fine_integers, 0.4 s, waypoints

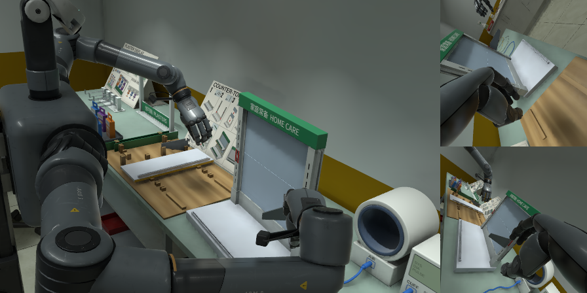R 416 -432 289, 28 41 -87, 48 72 50, 50, tips 17 13 124, 27 80 125, 6 80 125, -16 80 121. L 532 200 207, 32 -2 -95, -1 100 -3, 15, tips 17 -31 123, 25 -63 125, 6 -63 124, -14 -63 121. Base. Camera -79 -957 764, 47 78 -41, 87 -50 5
41614,-43216,28925,8313,27762,7390,5023,1657,1313,12378,2654,7974,12467,560,7997,12484,-1552,7983,12141,53206,19966,20730,-211,28172,-369,1549,1711,-3082,12318,2494,-6278,12457,560,-6283,12448,-1405,-6341,12098,0,0,0

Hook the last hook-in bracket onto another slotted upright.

41639,-43215,28912,8316,27762,7383,5031,1659,1320,12379,2664,7984,12421,560,7984,12482,-1509,8002,12143,54660,33732,16858,-612,28145,-142,1598,1722,-3003,12326,2502,-6256,12447,560,-6275,12451,-1422,-6332,12101,4,1,1
